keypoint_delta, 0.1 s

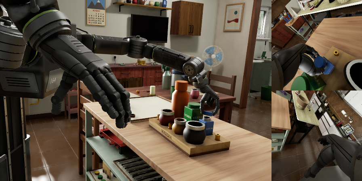R -64 113 335, 2 100 1, 96 -2 -30, 81, tips 13 -17 100, 18 95 101, 3 95 102, -10 96 99, -24 93 82. L 317 293 962, -14 98 -12, -99 -15 -9, 33, tips 13 -15 104, 20 -61 105, 5 -60 105, -8 -36 47, -18 -35 42. Base. Camera 426, 1 21 98, 100 -4 0

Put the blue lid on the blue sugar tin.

R500500500t500500500i500500499m500501500r500499500l500500500 L499507500514501500484497498t501483497i499508498m500509497r500500500l500500500 B500500500
